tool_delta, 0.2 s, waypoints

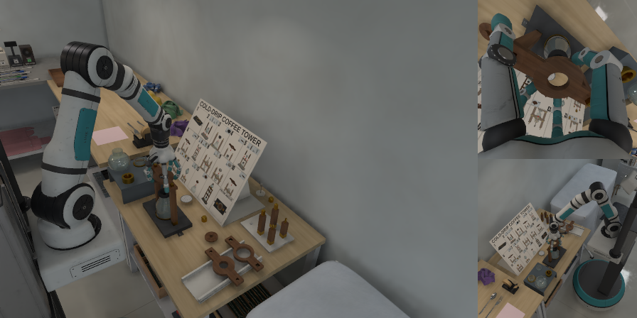R -262 787 1075, -1 100 0, -31 0 95, 147, tips 0 -101 142, 47 -15 147, 57 78 144, -27 38 147, -43 -14 147. Base. Camera 1012, 3 54 84, 100 -6 0

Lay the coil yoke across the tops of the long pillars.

R499500503500500500485t500500500i491503499m499500500r504493498l507504498 B500500500
